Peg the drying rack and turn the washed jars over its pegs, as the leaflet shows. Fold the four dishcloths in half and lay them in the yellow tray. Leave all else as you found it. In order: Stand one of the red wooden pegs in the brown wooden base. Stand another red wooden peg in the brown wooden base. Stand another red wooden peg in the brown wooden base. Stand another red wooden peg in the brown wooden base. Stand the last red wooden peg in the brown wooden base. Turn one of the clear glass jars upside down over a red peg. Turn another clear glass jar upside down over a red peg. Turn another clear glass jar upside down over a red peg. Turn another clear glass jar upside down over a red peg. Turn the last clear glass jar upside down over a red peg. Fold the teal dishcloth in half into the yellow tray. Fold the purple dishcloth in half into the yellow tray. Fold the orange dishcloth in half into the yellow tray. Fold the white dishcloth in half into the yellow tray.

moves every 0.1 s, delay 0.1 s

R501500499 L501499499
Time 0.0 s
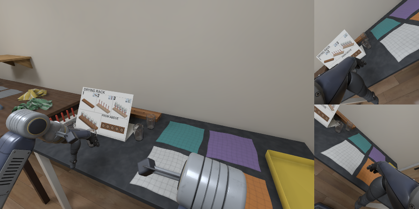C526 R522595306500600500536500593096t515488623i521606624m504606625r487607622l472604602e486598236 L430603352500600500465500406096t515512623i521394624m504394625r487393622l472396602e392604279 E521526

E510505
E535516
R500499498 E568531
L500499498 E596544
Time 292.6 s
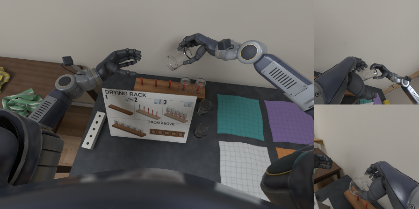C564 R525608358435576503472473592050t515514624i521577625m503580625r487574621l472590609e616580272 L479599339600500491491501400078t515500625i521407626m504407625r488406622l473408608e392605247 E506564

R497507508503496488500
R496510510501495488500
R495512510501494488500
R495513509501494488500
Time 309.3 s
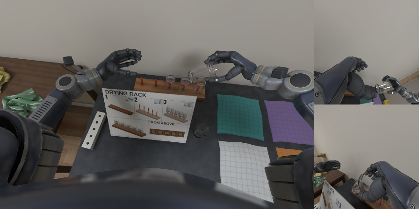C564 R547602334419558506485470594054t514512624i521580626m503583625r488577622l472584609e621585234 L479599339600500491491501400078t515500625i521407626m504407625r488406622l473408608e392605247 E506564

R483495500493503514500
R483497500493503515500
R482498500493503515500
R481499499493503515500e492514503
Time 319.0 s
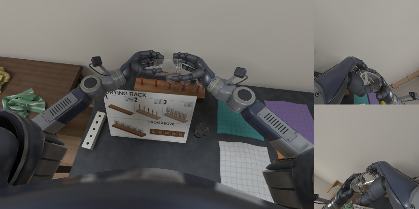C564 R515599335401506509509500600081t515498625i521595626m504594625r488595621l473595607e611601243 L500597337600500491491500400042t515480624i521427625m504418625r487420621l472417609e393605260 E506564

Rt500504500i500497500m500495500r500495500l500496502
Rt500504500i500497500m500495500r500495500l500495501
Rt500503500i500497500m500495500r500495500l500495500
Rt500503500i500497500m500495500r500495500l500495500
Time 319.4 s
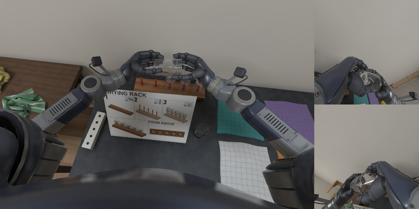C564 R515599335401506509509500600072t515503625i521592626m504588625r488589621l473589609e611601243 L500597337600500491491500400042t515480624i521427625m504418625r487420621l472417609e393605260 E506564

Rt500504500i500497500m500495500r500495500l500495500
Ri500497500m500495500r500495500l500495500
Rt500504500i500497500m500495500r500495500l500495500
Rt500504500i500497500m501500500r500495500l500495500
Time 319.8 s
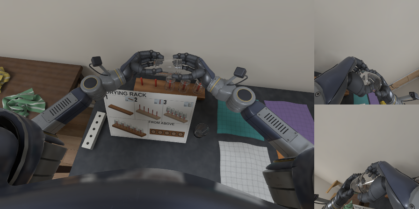C564 R515599335401506509509500600063t515507625i521588626m504583625r488582621l473582609e611601243 L500597337600500491491500400042t515480624i521427625m504418625r487420622l472417609e393605260 E506564

Rt500504500i500497500m500501500r500495500l500495500
Rt500499500i500496500r500495500l500495500
Rr500495500l500495500
Rt500498500i500496500r500495500l500495500
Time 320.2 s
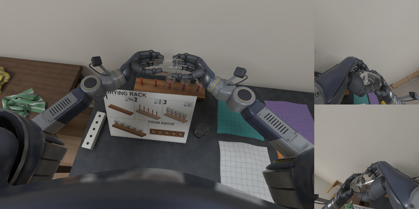C564 R515599335401506509509500600059t515509625i521584626m504583626r488576622l473575609e611601243 L500597337600500491491500400042t515480624i521427625m504418625r487420622l472417609e393605260 E506564

Ri500496500r500501500l500495500
Ri500496500l500495500
Rt500504500i500498500m500499500l500508500
Rt501513499i500495499m500497499
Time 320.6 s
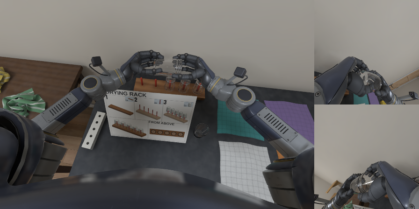C564 R515599335401506509509500600060t515507625i521581626m504583626r488576622l473569609e611602243 L500597337600500490490500400042t515480624i521427625m504418625r487420622l472417609e393605260 E506564

Rt501520498i500491499m500495499r500499500
Rt501520498i500489499m500494499
Rt501521497i499485498m501491499r500497500l500498500 Li499507499r502505499l500501500
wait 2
Rr500497499 Lt500490498i500504499m500503499r500502500
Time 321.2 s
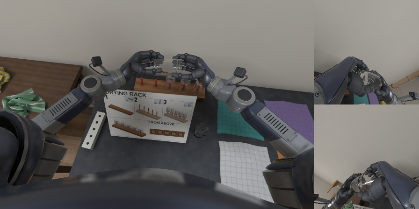C564 R515599335401506509509500600055t515511624i521581626m504582625r488576622l473577609e611601243 L500597337600500491491500400042t515480624i521427625m504418625r488420621l472417609e393605260 E506564

Lt500499500i500500499m500500501r499500500l500499500
Lt500501500i500498500m500498500r500498500l500498500
Lt500502500i500497500m500497500r500497500l500497500
Lt500503500i500496501m500496500r500496500l500495500
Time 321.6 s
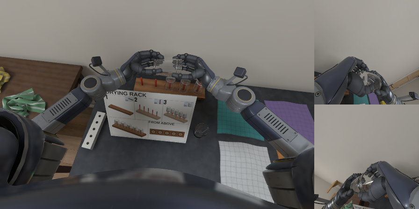C564 R515599335401506509509500600055t515511624i521580625m504581625r488574621l472576609e611601243 L500597337600500491491500400045t515482624i521426625m504417625r487418621l472416609e393605260 E506564

Lt500509500i500490500m500493500r500493500l500493499
Lt500513500i500486500m500490500r500490500l500492498
Lt500511500m500495500r500495500l500496499
Lm500500499l500499500
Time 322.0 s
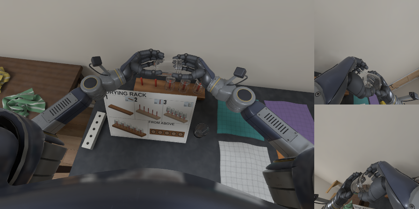C564 R515599335401506509509500600055t515511624i521580625m504581625r488574621l472576609e611601243 L500597337600500491491500400067t515492624i521413625m504408626r487409621l472407608e393605260 E506564

Lm500503500
Lt500501500m500502500
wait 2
L500501499
L500502499500500499500
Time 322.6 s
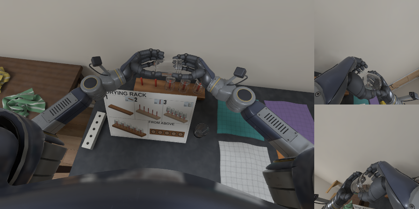C564 R515599335401506509509500600055t515511624i521580625m504581625r488574621l472576609e611601243 L500597337600500491491500400072t515497624i521410625m504410625r487409621l472407608e393605260 E506564

L500503499500499498500
L500504499500499497500
Rt500522497i500487498 L500505499500500497500
L500504498500500498500
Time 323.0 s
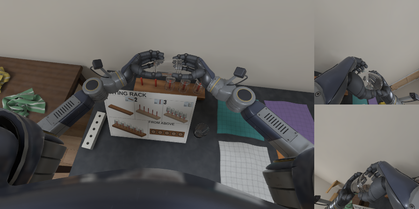C564 R515599335401506509509500600055t515511624i521580625m504581625r488574621l472576609e611601243 L500599337600497492492500400072t515497624i521410625m504410625r487409621l472407608e396609257 E506564

L500503499500500498500
L500503499
hold
hold
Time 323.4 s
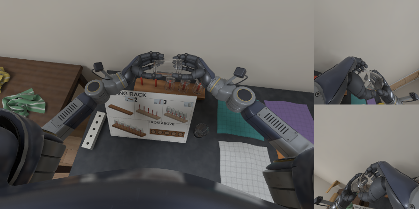C564 R515599335401506509509500600055t514511624i522579625m504581625r488575621l472576609e611601243 L500600337599494491491500400072t515497624i521410625m504410625r487409621l472407608e399612255 E506564

hold
L499502498500500498500
L500503497500500497500
L500501498500500498500
L500500498500500499500
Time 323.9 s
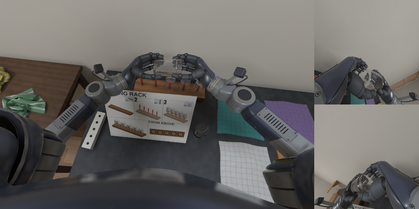C564 R515599335401506509509500600055t514511624i522579625m504581625r488575621l472576609e611601243 L500601337599492491491500400072t515497624i521410625m504410625r487409621l472407608e402614252 E506564

hold
hold
Lt500495500i500505500m500504500r500505500l500504501
Li500506500m500505500
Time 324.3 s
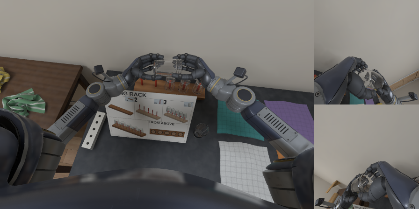C564 R515599335401506509509500600055t514511624i522579625m504581625r488575621l472576609e611601243 L500601336599491491491500400071t515496624i521410625m504410625r487409621l472407608e402615252 E506564

Rt502522497i498487498r501498500 Lt500495500i500506500m500505500r500505500l500506501
Lt500495500i500506500m500505500r500505500l500506500
Lt500495500i500505500m500505500r500505500l500505500
Lt500496500i500505500m500505500r500505500l500505500
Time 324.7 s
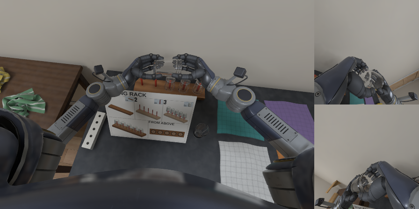C564 R515599335401506509509500600055t515511624i521580625m504581625r488575621l472576609e611601243 L500601336599491491491500400057t515490624i521418625m504417625r487417621l472416609e402615252 E506564

Lt500496500i500499500m500505500r500505500l500505500
Lt500501500i500501500m500501500r500506500l500505500
Lt500493500i500504500m500501500
Lt501485498i500509499m500504499
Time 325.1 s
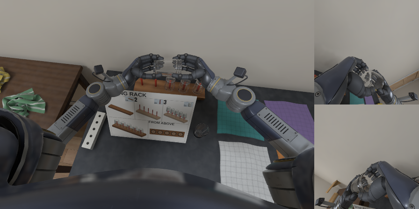C564 R515599335401506509509500600055t515510624i521580625m504581625r488575621l472576609e611601243 L500601336599491491491500400054t515488624i521419625m504419626r487423621l472422609e402615252 E506564

Lt501479497i499511499m500506499
Lt501481497
Lt501480497i499513499m501509499r500502500l500502500
Lm501509498
Lt501481497
Rt502517498i500491499m500495499r500499500
Rt501506500i500497500m500498500
Rt500499500i500501500m500501500r500501500l500501500
Rt500498500i500502500m500502500r500502500l500503500
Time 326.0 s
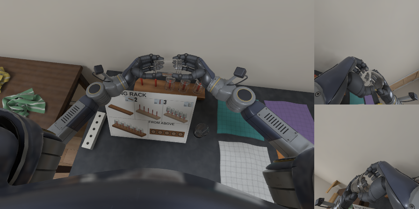C564 R515599335401506509509500600056t515509624i521580626m504581625r488575621l472576609e611601243 L500601336599491491491500400050t515485624i521421626m504420625r487426621l472424609e402615252 E506564

Rt500497500i500503500m500504500r500504500l500504500
Rt500497500i500504500m500504500r500505500l500505500
Rt500490500i500512500m500511500r500518500l500517498
Ri500512500m500511500r500517500l500516497
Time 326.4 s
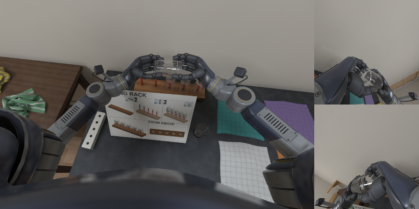C564 R515599335401505509509500600065t515506624i521584626m504586625r488580621l472582609e611601243 L500602336599491491491500400050t515485624i521421626m504420625r487426621l472424609e402615252 E506564

hold
Rt500499500
hold
hold
R508499498 L491498501
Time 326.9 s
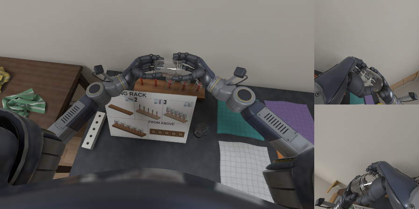C564 R515599335401505509509500600082t514498624i521595626m504596625r488595621l473593608e611601243 L500601336599491491491500400050t515485624i521421626m504420625r487426621l472424609e402615252 E506564

R518500497e503496488 L483497503
R528500495e503496479 L481497507501501503500
R535500493500500499500e501497475 L485498510503501506500
R534501491500499494500e507488479 L490499510505502510500
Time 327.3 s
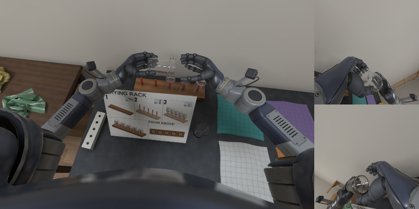C564 R525599334401506509509500600082t514498624i521595626m504596625r488595621l473593608e612600238 L494601339599495491491501400050t515485624i521421626m504420625r487426621l472424609e400613252 E506564

R528502488500497490500e513477486 L494499509506502514500
R524503486500496486500e516471489 L497499511506502515500
R523504484500495484500e516468490 L497499513507502515500
R523504483500495484500e514468489 L497500514507502515500
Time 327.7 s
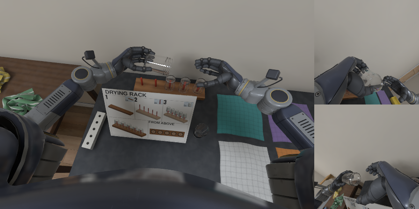C564 R537601329403523505505499600082t514498624i521595626m504596625r488595621l473593608e617592230 L491602344598516488486507401050t515485624i521421626m504420625r487426621l472424609e391603262 E506564

R524504483501496484500e511469488 L497500515507502515500
R523504483501496484500 L497500514507502515500
R522504483500495484500 L497499514507502516500
R521506483500495484500 L498500513506502516500e494460528
